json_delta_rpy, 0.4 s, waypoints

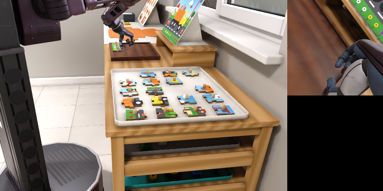R 526 9 806, 4 -2 -100, 97 -24 4, 12, tips 15 22 91, 14 57 91, 5 36 62, -9 34 56, -18 33 50. Base. Camera -346 -1037 1161, 63 65 -43, 73 -69 2

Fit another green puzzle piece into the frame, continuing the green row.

{"arm": {"position": {"x": -51.0, "y": -141.1, "z": 0.1}, "rotation": {"roll": -0.1, "pitch": 1.0, "yaw": 2.8}, "thumb": {"thumb_x": 0.4, "thumb_y": -0.4, "thumb_z": -0.6}, "index": {"index_x": 0.2, "index_y": 0.8, "index_z": 0.0}, "middle": {"middle_x": 0.0, "middle_y": 0.0, "middle_z": 0.1}, "little": {"little_x": 0.3, "little_y": 0.0, "little_z": 0.2}}}
